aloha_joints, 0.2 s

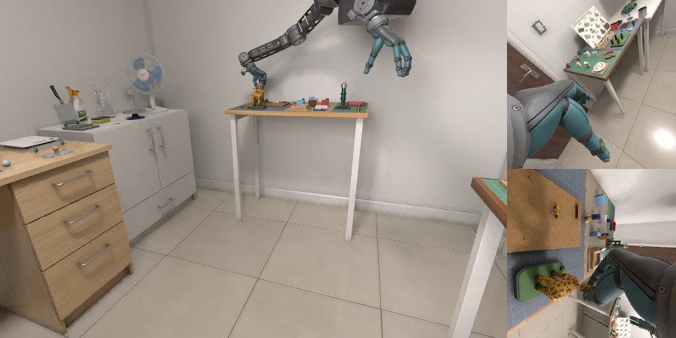R joints 5 63 -16 64 103 -106 155, 342 -514 951, 29 67 -69, -96 23 -18, 4, tips 16 33 124, 16 59 126, 7 44 67, -10 41 60. L joints -44 104 6 140 -124 91 -7, 272 409 1039, 7 -4 -100, 27 -96 6, 96, tips 15 12 123, 21 -106 124, 4 -106 125, -13 -107 122. Torso joints 525. Base. Camera 970 1143 1063, -30 -89 -34, -94 34 -3
[-0.775, 1.811, 0.110, 2.448, -2.164, 1.590, -0.118, 1.00, 0.015, 0.012, 0.123, 0.021, -0.106, 0.124, 0.004, -0.106, 0.125, -0.013, -0.107, 0.122, 0.084, 1.096, -0.275, 1.119, 1.792, -1.842, 2.705, 0.04, 0.016, 0.033, 0.124, 0.016, 0.059, 0.126, 0.007, 0.044, 0.067, -0.010, 0.041, 0.060, 0.525, 0.000, 0.000, 0.000]

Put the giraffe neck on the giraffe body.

[-0.776, 1.811, 0.111, 2.448, -2.164, 1.589, -0.117, 1.00, 0.015, 0.012, 0.123, 0.021, -0.106, 0.124, 0.004, -0.106, 0.125, -0.013, -0.107, 0.122, 0.104, 1.078, -0.288, 1.087, 1.784, -1.857, 2.689, 0.00, 0.017, 0.038, 0.123, 0.017, 0.054, 0.124, 0.007, 0.044, 0.068, -0.010, 0.041, 0.060, 0.525, 0.000, 0.000, 0.000]
